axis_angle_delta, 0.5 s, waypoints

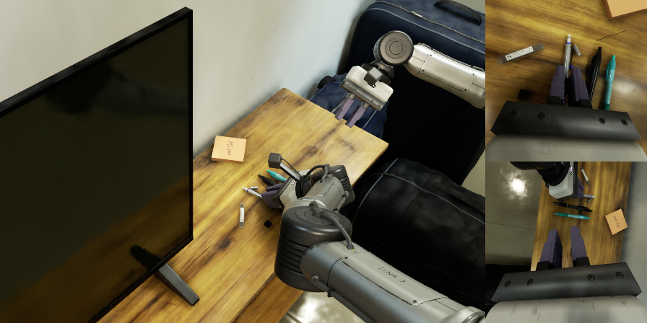R 528 -289 178, 8 71 -70, 90 26 36, 17. L 580 -120 22, 72 8 -69, 11 -99 0, 10. Camera 196 563 958, 39 -56 -73, -78 -62 7

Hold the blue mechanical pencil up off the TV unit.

right position: 0.0 0.1 0.0
left position: 0.0 0.3 0.0; rotation: 0.95 0.14 0.28 0.1; gripper: 0.6
